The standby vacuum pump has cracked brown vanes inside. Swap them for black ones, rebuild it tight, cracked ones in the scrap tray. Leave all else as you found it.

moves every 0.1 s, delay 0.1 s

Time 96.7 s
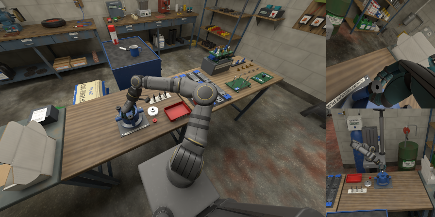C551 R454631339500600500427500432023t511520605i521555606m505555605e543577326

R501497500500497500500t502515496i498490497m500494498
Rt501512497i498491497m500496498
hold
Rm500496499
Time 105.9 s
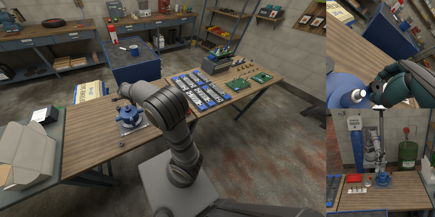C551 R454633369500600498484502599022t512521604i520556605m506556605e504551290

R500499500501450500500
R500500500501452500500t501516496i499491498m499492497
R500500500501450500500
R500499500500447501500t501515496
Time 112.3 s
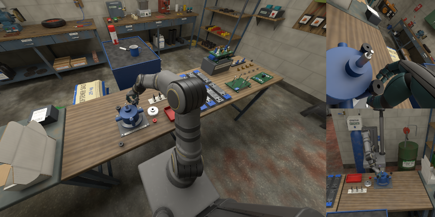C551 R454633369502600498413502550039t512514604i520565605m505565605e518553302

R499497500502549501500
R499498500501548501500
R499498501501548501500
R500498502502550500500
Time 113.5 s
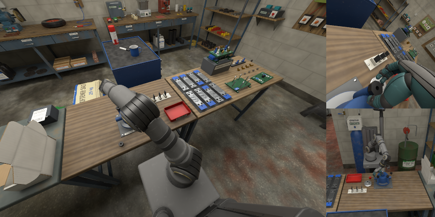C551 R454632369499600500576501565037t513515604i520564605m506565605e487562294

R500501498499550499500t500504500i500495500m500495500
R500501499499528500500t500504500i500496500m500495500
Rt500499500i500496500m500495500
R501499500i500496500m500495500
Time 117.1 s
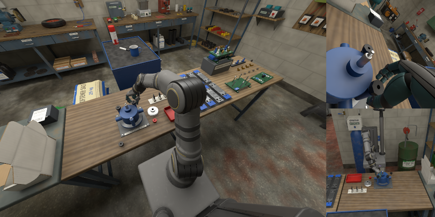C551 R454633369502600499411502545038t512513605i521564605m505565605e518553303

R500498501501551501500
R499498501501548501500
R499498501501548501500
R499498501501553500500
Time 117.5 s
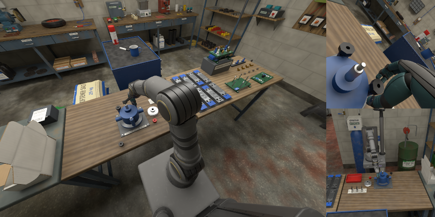C551 R454633368501600498450502586038t512513605i521564605m505565605e511550293

R500497502502558500500
R501497503502565499500
R501497504503571498500
R501498503502575498500
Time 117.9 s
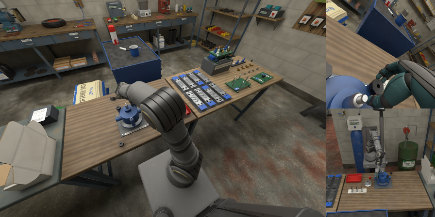C551 R454633368499600498503503600038t512513605i521564605m505565605e502551289

R500499501501577498500t500504500i499499501m500498500
R500500499501577499500t500507500i499496501m500495500
R500501498500575499500i500495500m500495500
R500501498500557499500t500506500i500493500m500495500
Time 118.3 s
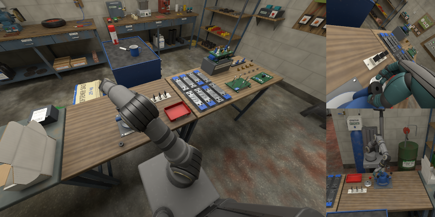C551 R454632369499600500584501555032t512517605i520562606m505562605e486562294

Rt501500500i500493500m500495500
Ri500494500m500495500
R501500500499504500500i500499500m500494500
Rt501505499i500497499m500499499
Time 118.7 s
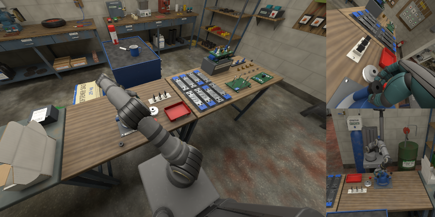C551 R454632369500600501598500519026t512517605i520556606m505557606e479573302

Rt501512497i499494498m500497498
R500500500500500500500t501518495i499491497m500495497
Rt501518495i498490497m500492497
hold
R501499501500491500500t502515497m499493498
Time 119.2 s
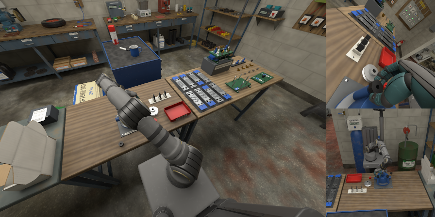C551 R454632369500600500598500518023t511521604i521556605m506556605e479574302

R501499501500469501500t502511498i499492498m499495498
R501499501500447501500
R501499501500432500500t502512497
R500499501500426500500i499493498
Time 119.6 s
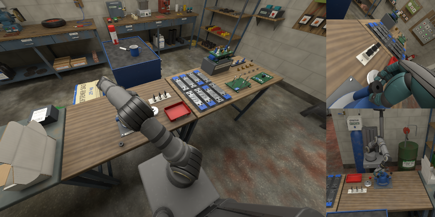C551 R454632369499600500586501552023t512520605i521555605m505556605e482567298

R500500500500423500500t502515497i498493498
R500500500500424500500t502517496i498492498
R500500499500429500500t502519495m500495498
R500500499500434501500t501518495i499491497
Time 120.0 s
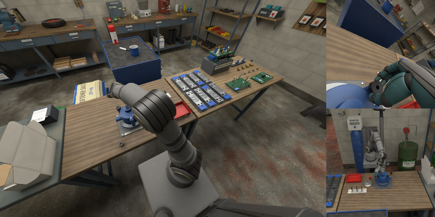C551 R454632369500600499518501598023t513520605i520555606m505555605e497554290

R500500500500441501500i499490497m500494498
R500500501501447501500t501516496i499488497
R501500501501451501500
R501500501501452501500
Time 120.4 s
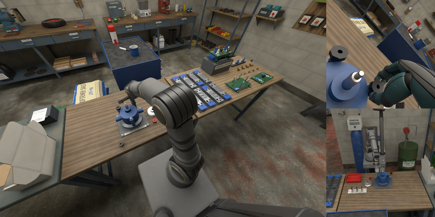C551 R454632368501600499453502588023t512521604i521556606m505557605e509550290

R500500501500450501500
R500499501500447501500
R499499501499441502500
R499499501499433502500t501513496i498489497
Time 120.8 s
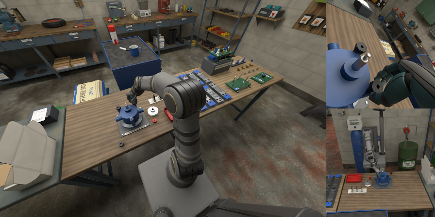C551 R454632369502600500413502549023t512522604i521556606m505557605e516551298

R499499500498427502500t500506499i499495499m500497499
R500499500498425502500t500501500i500501500m500501500
R501500500498442502500t501500500i500502500m500502500
R502500501499468501500t500500499i500503500m500503500
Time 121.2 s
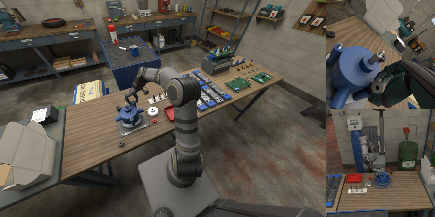C551 R453632368501600501404501472025t512519605i521556606m505556605e518560314

R501500501499503500500t500499499i500503500m500503500
R500499500500534500500t500497500i500504500m500505500
R500499500500557500500t500495500i500508499m500507500
R502499500500570500500i499506499m500505500
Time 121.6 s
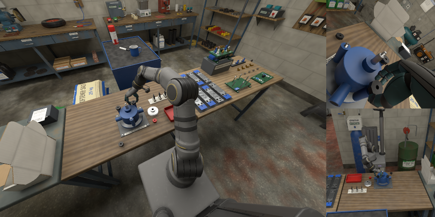C551 R453632368501600500403501476031t512517604i521561606m505561605e518563317

R503500501500570501500t501497500i499503499
R503500501500565501500t500499500
R502500501501559501500i500499500m501500500
R500498501501554501500
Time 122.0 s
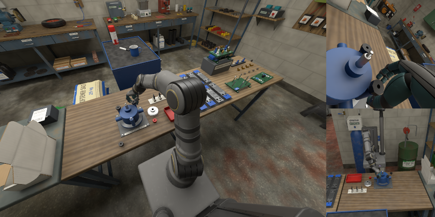C551 R454633369501600499413502550039t513514604i520565605m505565605e517552302

R499498501501550501500
R498497501501548501500
R499498501501550500500
R499497502501555500500
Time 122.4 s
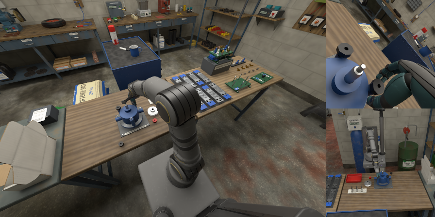C551 R454633368500600498454502589039t512514604i520564605m506565605e511550292

R500497503502560499500
R501498504502567499500
R501498503502572498500
R501498502502576498500
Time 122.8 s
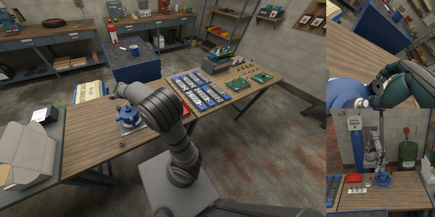C551 R454632369499600498519502598039t512514604i520564605m506565605e501552289

R500499500501577498500t500503500i500497500m500497500
R500500499501577499500t500505500i500496500m500496500
R500501498500571499500i500496500m500496500
R500501498500550499500t500504500i500496500m500496500
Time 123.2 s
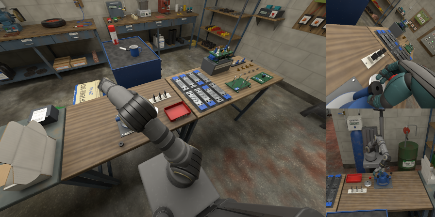C551 R454632369499600500587501549033t512517604i520561605m506562605e485564295

R500501499499527499500t500504500i500496500m500496500
R501500499i500496500m500496500
Rt500504500i500496500m500496500
Rt500499500i500501500m500498500
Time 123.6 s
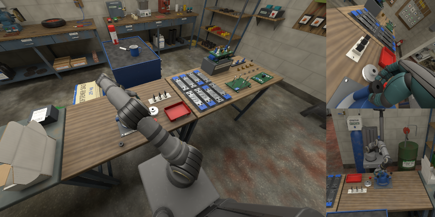C551 R454632369500600500599500517026t512519605i520558605m506558605e479574302

Rt501506499i499499500
R501499501500485500500t501513497i499496499m499496498
R501499501500462500500t502518495i499493498m499494497
R501499501500441500500t501514497i499494499m500495498
R501499501500429500500t501511498i500495499
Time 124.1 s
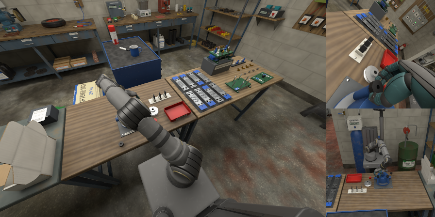C551 R454632369500600500595500531024t512521604i520557605m505557605e480570299

R501499501500424500500t501513497i500494499m500495499
R500499501500422500500t501516496m500494499
R500499500500425500500t502518495i499494498m500494498
R500500500500430501500
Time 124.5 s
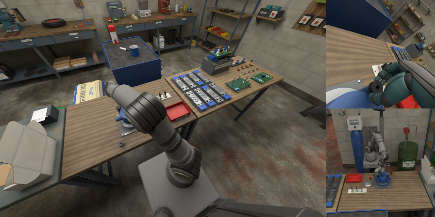C551 R454632369500600499553501585024t512520605i520556605m505556605e494556290

R500500500500435501500t501517495
R500499500501442501500i499493498
R500499501501448501500
R500499501501452500500
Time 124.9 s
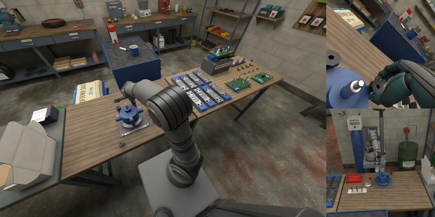C551 R453632368500600498469502595023t513522604i520557605m505557605e507550290

R501499501501451500500
R500499501501448501500
R500499501500444501500
R499499501500437502500
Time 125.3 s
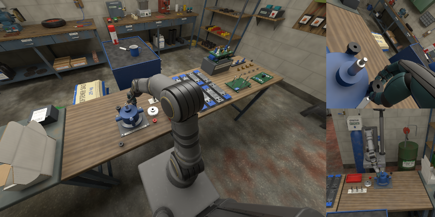C551 R454632369502600499424502565023t513522604i520557605m505557605e514550296

R499499501500430502500t500511497i499493498m500494498
R499499500500425502500t500504500i500498500m500498500
R500499500500427501500t500501500i500501500m500501500
R501499500500449501500t500500499i500503500m500502500
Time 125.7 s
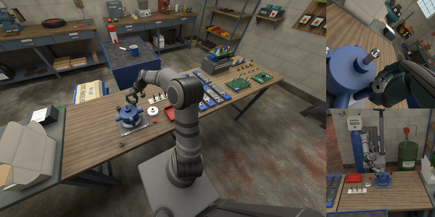C551 R453632369501600500400501497024t512520604i520556605m505556605e518557311

R502500501499477500500t500500499i500503500m500503500
R501500500499514500500t500499499i500503500m500503500
R501500500500542499500t500495500i500505500m500506500
R501500500500563499500t500495500
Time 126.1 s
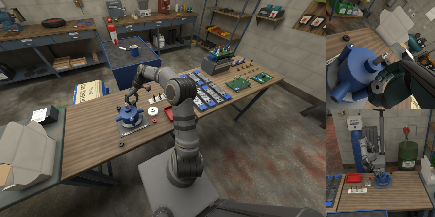C552 R453632369500600500408500461029t513518604i520560605m505559605e517564319

R501500500500571500500
R502500501500569500500
R502499501501563500500
R502499501501557501500
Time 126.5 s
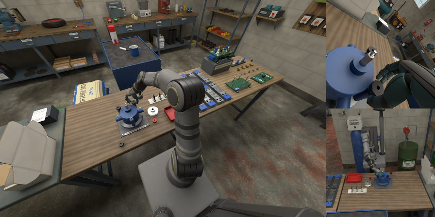C551 R453632369501600499405502531038t513514604i520564605m505564605e517553304

R500498501501552501500
R499498501501548501500
R499498501501546501500
R499498501501550500500
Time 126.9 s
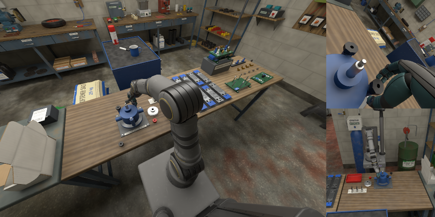C551 R454632369501600498440502580038t513514604i520564605m505564605e512550293

R500498502501556500500
R500497503502564499500
R501498504502570499500
R501498503502575498500
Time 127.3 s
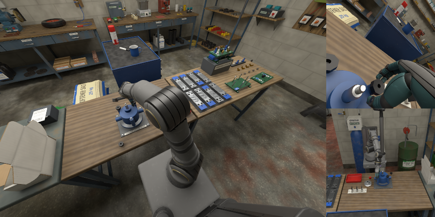C551 R454633368499600497487503599038t513514604i520564605m505564605e503551289

R501498501502577498500
R501499500501578498500t500504500i500496500m500496500
R500500499501578499500
R500501498500569499500t500504500i500496500m500496500
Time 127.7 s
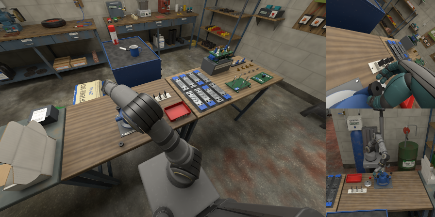C551 R454632369499600500572501569037t513514604i520563605m505564605e487561293

R500501498499546499500t500504500i500496500m500496500
Ri500496500m500496500
R501500499t500503500m500496500
R501500500500502500500t500498500i500496500m500496500
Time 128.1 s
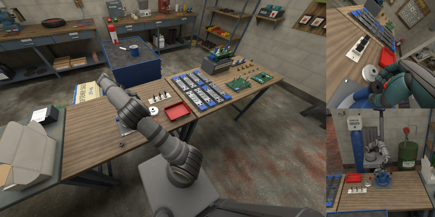C551 R454632369500600500599500515027t513518604i520558605m505558605e479574302

Rt500500501i500501500m501500500
Rt501507499i499498499m500498499
R500500500500498500500t501514498i499495499m500495498
R500500501500480500500t501516496i499493498m499493497
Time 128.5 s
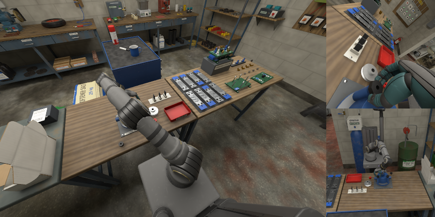C551 R454632369500600500599500513027t513517604i520557605m506557605e478575303

R501499501500457500500
R501499501500437500500t501515496i499492498m500492498
R501499501500427500500
R501499501500423500500
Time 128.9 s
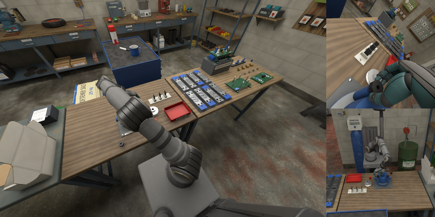C551 R454632369500600500588500548023t512520604i520556605m505556604e482566296

R500499500500422500500t502516496
R500500499500425500500
R500500499500430501500
R500500499500437501500
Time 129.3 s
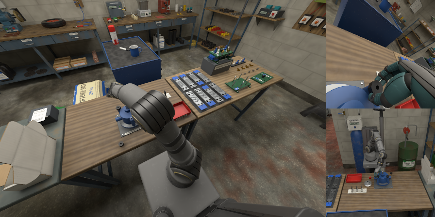C551 R454632369500600499521501598023t513520604i520555605m505555605e498553289

R500500500500444501500
R500500500501450500500
R500500501501453500500t499514496i499491498
R500500501500452500500
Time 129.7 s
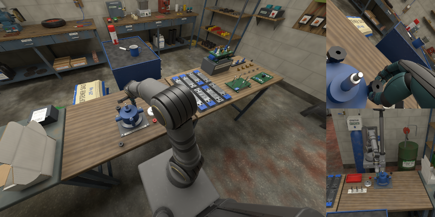C551 R454632368501600499455501589023t514521604i520557605m505556605e509550290

R500500501500449501500
R500499501499446502500
R500499500498439502500
R499499500498431502500t500510498i499493499m500494498
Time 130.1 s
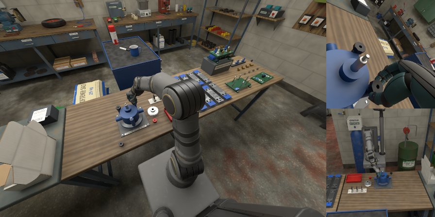C551 R454632369503600501415502552023t513521604i520557605m505556605e516551298

R500499500498425502500t500504499i500498499m500498499
R500499500498427502500t501500500i500501500m500501500
R501500501498448502500t501500500i500502500m500502500
R502500501499477501500t500500499i500503500m500503500
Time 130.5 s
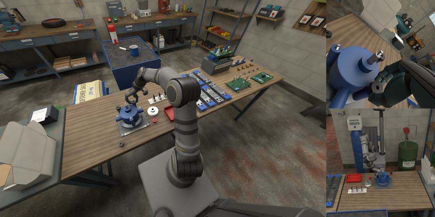C551 R453632368501600501403502476025t513519604i520557605m505556605e517561315

R501500500499512501500t500499500i500503500m500503500
R501499500500538500500t500495500i500506500m500507500
R501499500500557500500t500495500
R501499500500565500500
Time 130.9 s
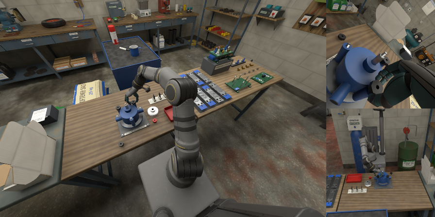C551 R453632368500600500404500471031t513517604i520561605m505561605e518562316

R502500500500568500500
R502500501500567500500
R502499501501562501500
R500498501501555501500
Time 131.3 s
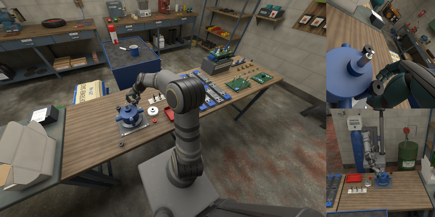C551 R454632369502600499410502543038t513514604i520564605m505565605e516552301

R499497501501549501500
R498498501501547501500
R499498501501548501500
R500498502502551500500
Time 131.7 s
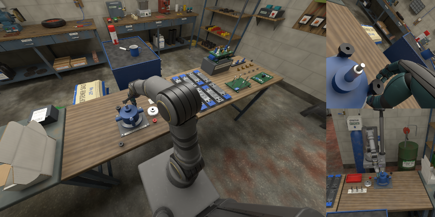C551 R454632368501600498444502583038t513514604i520564605m505565605e511550292

R501498503502557499500
R501498503502563499500
R501498503502568499500
R500498502502571499500
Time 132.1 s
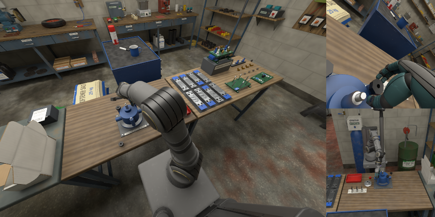C551 R454632369499600498507502600038t513514604i520564605m505565605e501552289

R500499500501571499500
R500500499500571499500t500503500i500497500m500497500
R500501499500570499500t500505500i500495500m500495500
R500501499500566499500
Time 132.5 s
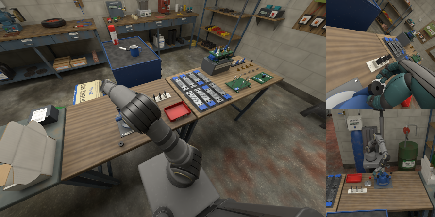C551 R454631369499600500577501564038t513514604i520564605m505565605e486562294

R500501498499548499500t500504500i500495500m500495500
Rt500503500i500495500m500495500
Rt500498500i500495500m500495500
Ri500498500m500495500
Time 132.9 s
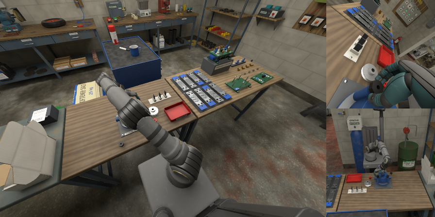C551 R454632369500600500600500510027t513519604i520558605m505558605e478576303

Rt500504499m500499499
Rt500511498i499496499m500496498
R500500501500488501500t501517497i499493498m500494497
R501499501500468501500t501515497i499492498m499493498
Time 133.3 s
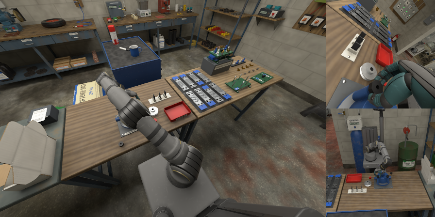C551 R454632369500600500600500508025t513519604i520557605m505557605e478577304

R501499501501448500500t501515496i499491497m499492497
R501499500501436500500m500491497
R501499500500431500500i499492498m500492497
R501499500500429500500
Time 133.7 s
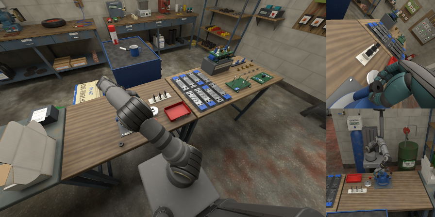C551 R454632369500600500586500551023t513520604i520555605m505556605e483566296

R500499500500429500500
R500499500500429500500
R500499500500433500500
R501500499500439500500
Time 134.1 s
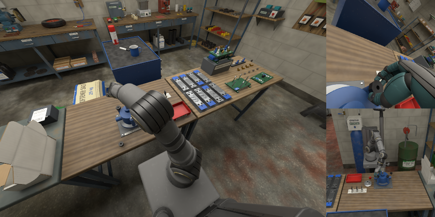C551 R454632369500600499524501597023t514520604i520555605m505555605e498553289

R501500500501445501500
R501499500501450501500
R501499501501453501500
R501499501500454500500t499514497
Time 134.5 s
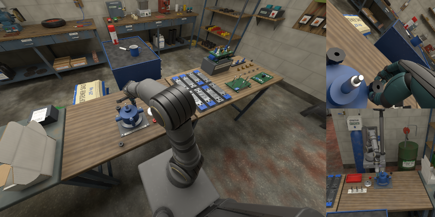C551 R453632368501600499459501591023t514521604i520556605m505556605e509550290

R501500501500451500500
R501499501499444501500
R501499501499437502500
R500499502498432503500
